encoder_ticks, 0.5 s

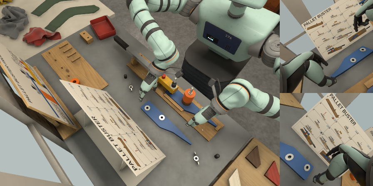R joints 120 49 -87 97 -134 92 -125, 604 -55 974, 1 0 -100, 100 -9 1, 46, tips 13 0 104, 13 79 106, 6 37 62. L joints 87 70 -49 114 97 -88 94, 569 148 975, -1 -26 -96, -100 4 0, 26, tips 12 -12 104, 13 -66 106, 5 -37 62. Torso joints 141. Base. Camera 898 191 1669, -35 -35 -87, -69 73 -1
3419,2610,1064,3149,518,3095,622,46,13,0,104,13,79,106,6,37,62,3038,2842,1487,3343,3155,1044,3116,26,12,-12,104,13,-66,106,5,-37,62,141,0,0,2048

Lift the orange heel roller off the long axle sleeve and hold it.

3419,2610,1063,3148,518,3095,622,46,12,-1,104,13,79,105,6,37,62,2848,2966,1623,3468,3152,1316,3089,33,12,-7,104,12,-71,106,6,-36,62,141,0,0,2048
